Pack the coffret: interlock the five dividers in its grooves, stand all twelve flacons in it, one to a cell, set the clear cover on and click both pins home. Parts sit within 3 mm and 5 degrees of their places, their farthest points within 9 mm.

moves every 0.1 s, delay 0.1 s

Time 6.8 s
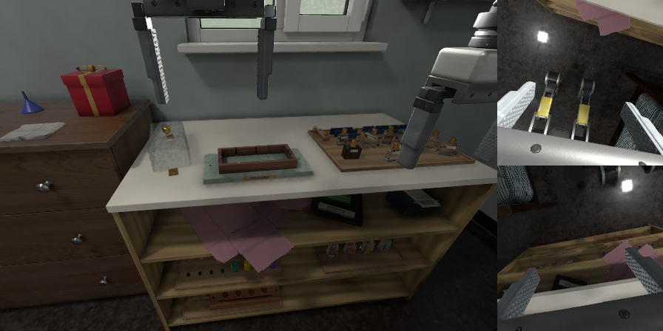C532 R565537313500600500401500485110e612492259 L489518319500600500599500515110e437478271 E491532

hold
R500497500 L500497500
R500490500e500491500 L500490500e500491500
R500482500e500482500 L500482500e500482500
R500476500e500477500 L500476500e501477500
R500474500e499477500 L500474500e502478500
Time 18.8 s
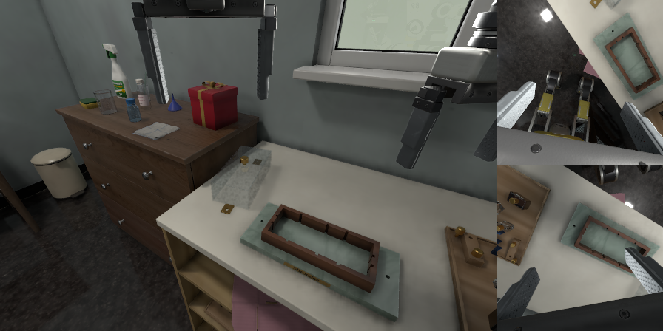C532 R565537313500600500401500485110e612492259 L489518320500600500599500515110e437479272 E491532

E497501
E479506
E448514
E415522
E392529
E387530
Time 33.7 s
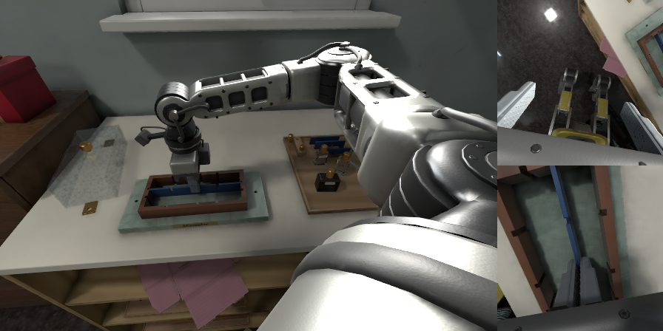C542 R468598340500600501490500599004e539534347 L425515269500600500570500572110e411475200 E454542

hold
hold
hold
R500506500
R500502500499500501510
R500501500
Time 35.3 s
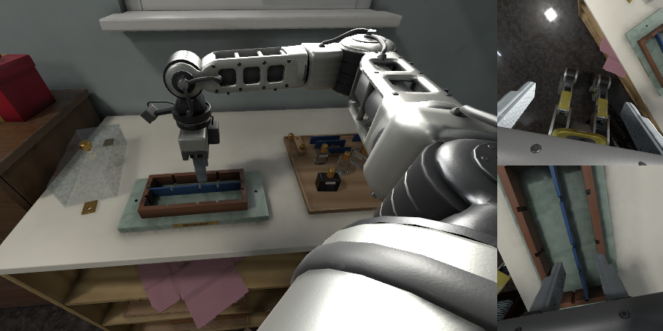C542 R479585344500600500490500599040e551529345 L425515269500600500570500572110e411474199 E454542

R557494524500501497500
R560498525500500497500
R560500525500500497500
R560501525500500497500
R560501526501500497500
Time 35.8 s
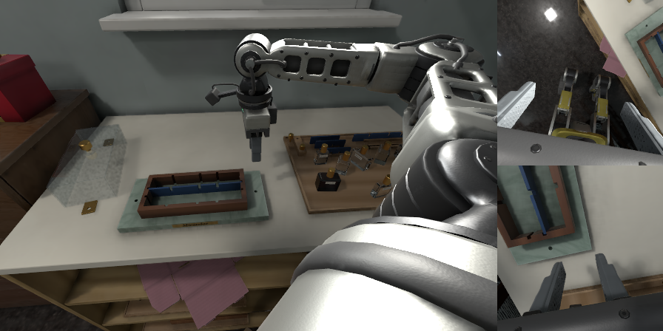C542 R514583358505600500490500600040e577531335 L425515269500600500570500572110e411474199 E454542

R560501526501501497500
R560501525500501497500
R560501525500500497500
R560501525501500497500
R560501525501500497500e516504483 Le499500500
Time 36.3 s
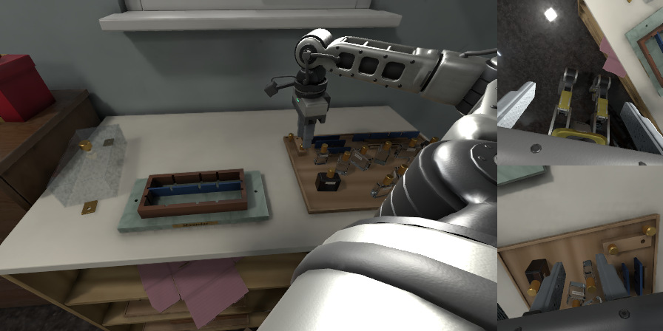C542 R543583370509600500491500600040e592532322 L425515269500600500570500572110e411474199 E454542

R559501526500500497500e512505486
R559501525500500497500e508503490
R560500525501501496500e506501493
R560500525501501497500e503500496
R559500525501500497500e499500501
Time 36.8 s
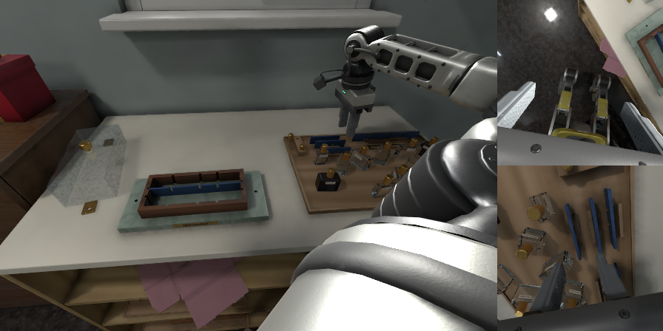C542 R578584385514599500493501600040e596533317 L425515269500600500570500572110e411475200 E454542

R559501526501500497500
R558502526501500497500
R554504524500500497500
R548506521500500497500
R538508518
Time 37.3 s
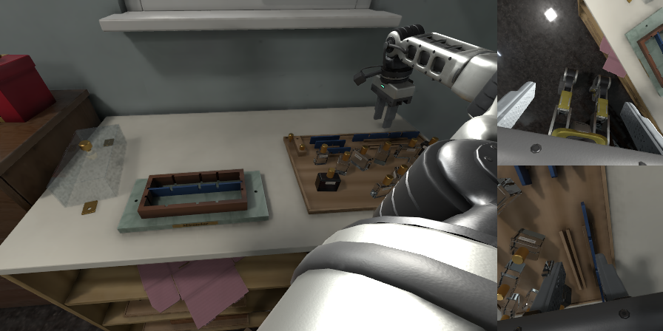C542 R607586396518598500493501600040e591532323 L425515269500600500570500572110e411475199 E454542

R527511514
R514512509
R506510505
hold
hold
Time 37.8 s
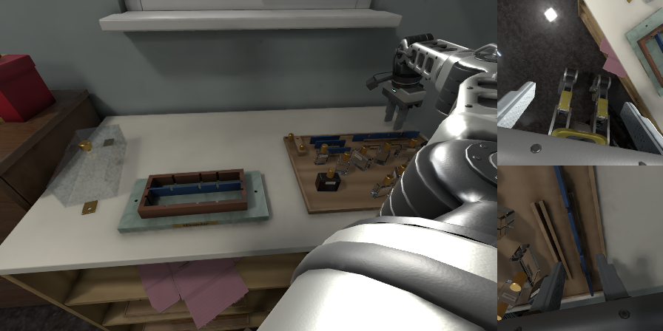C542 R613590399519598501493501600040e584532329 L425515269500600500570500572110e411475200 E454542

R499500500
hold
hold
R499506501501500500482
R499512500
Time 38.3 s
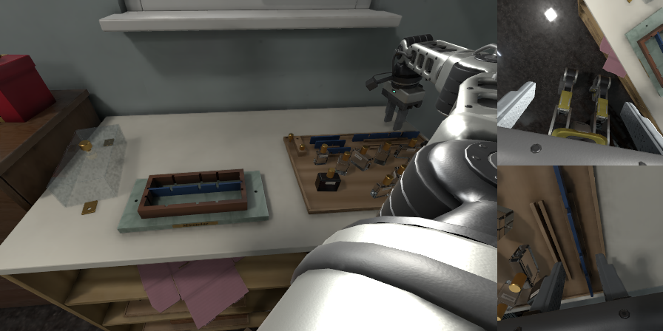C542 R613591399519598501493500600034e585532329 L425515269500600500570500572110e411475200 E454542

R500517500
R500520500
R499517500
R499511500
R500506500
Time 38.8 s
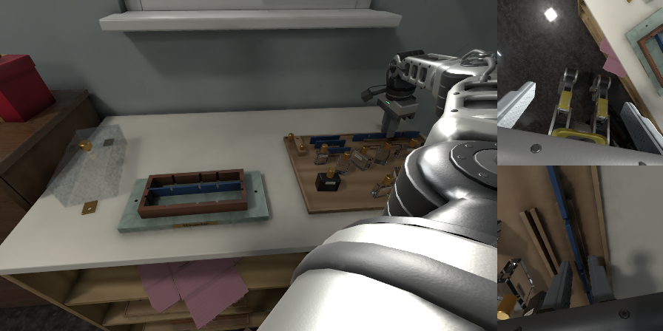C542 R612600399519598502493500600022e584533330 L425515269500600500570500572110e411475200 E454542

R500503500500499500500
hold
hold
hold
R500500500500500500478
hold
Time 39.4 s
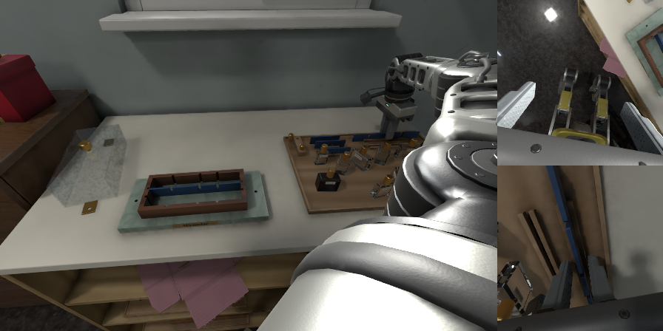C542 R612600399519598502492500600020e584534330 L425515269500600500570500572110e411475200 E454542

hold
hold
hold
hold
R500494500
R500487500
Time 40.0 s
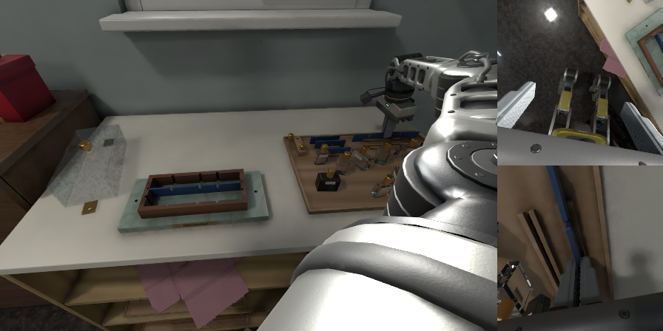C542 R612600399519598502492500600004e584533329 L425515269500600500570500572110e411475199 E454542

R497476499
R492468497
R480467491
R467471484
R454478478e519504480 Le500500501
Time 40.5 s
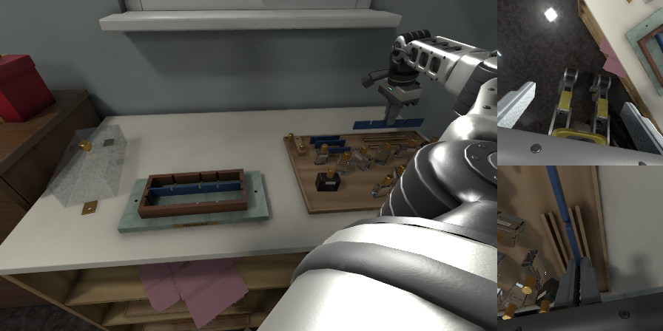C542 R604585396519598502492499600004e592531322 L425515269500600500570500572110e411475200 E454542

R446485475
R442492473
R441496472
R441498472
R441499472
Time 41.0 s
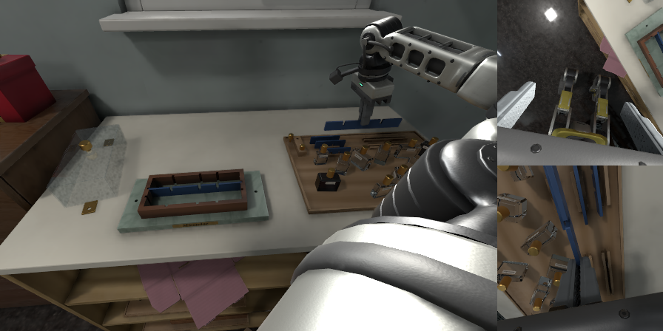C542 R575580382520598503492499600004e596533316 L425515269500600500570500572110e411475200 E454542

R441499472
R440498472
R440498472
R440498472499499501500
R441499472
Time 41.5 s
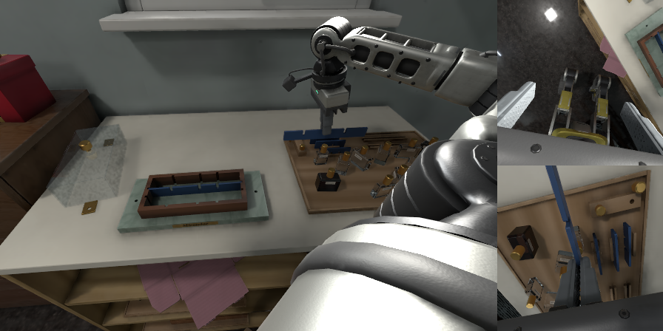C542 R541578366519598503491499600004e591531323 L425515269500600500570500572110e411475200 E454542

R441498472
R442498473
R442498473e462494527 Le500500501
R442497473499500500500
R442496473
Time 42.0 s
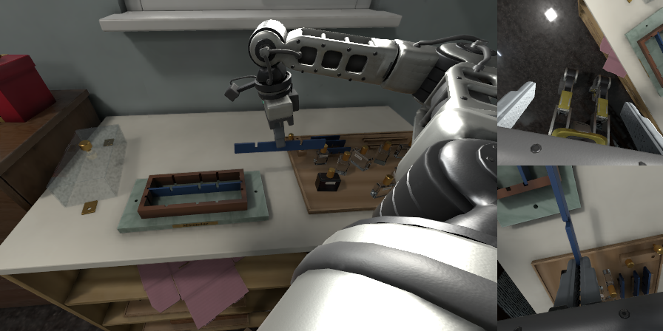C542 R510576352519598502491500600004e572529337 L425515269500600500570500572110e411475200 E454542

R442498473
R443498473
R443500473500499501500e444492513
R444503474e444495509
R451509477e449500504 Le503497499
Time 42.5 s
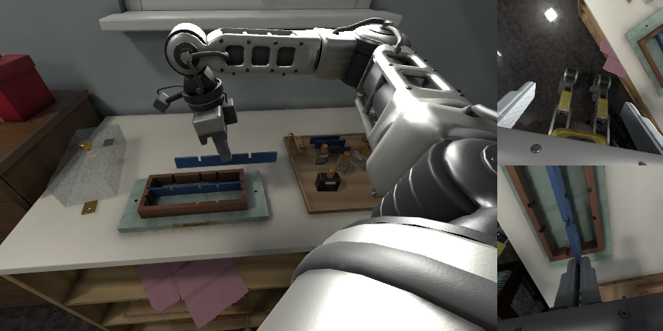C542 R482577339519598502490500600004e543527346 L425515269500600500570500572110e411475200 E454542

R460516481e459505501
R474521488e472507499
R485523494
R494520498
R498513499
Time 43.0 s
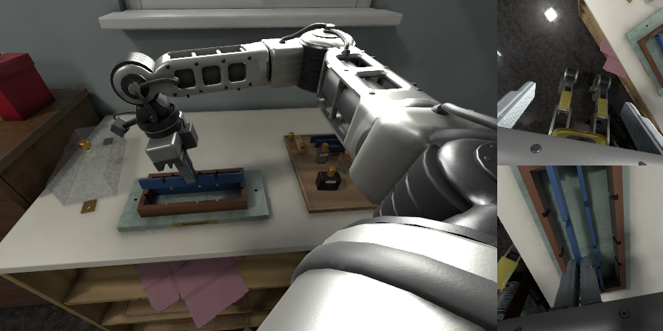C542 R469586333519598502490500600004e529529346 L425514269500600500570500572110e412474199 E454542

R501506500
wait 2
R500500500
hold
R500503500
R501505500
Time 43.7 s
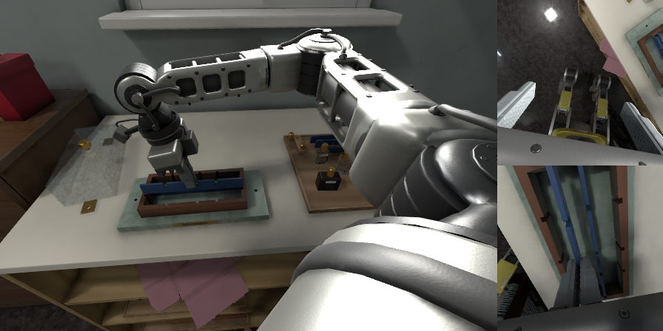C542 R469588333519598502490500600004e530530346 L425514269500600500570500572110e412474199 E454542

R502506501
R501504501
R499503501
R499503500
R499503500
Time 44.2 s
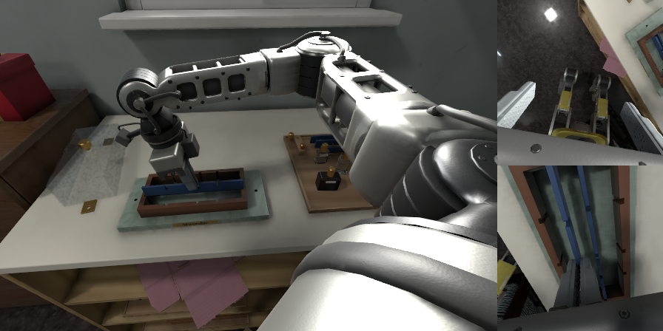C542 R469589333519598502490500600004e529530347 L425514269500600500570500572110e412474200 E454542

R499504499
R500504499
R502503500
hold
R500502501
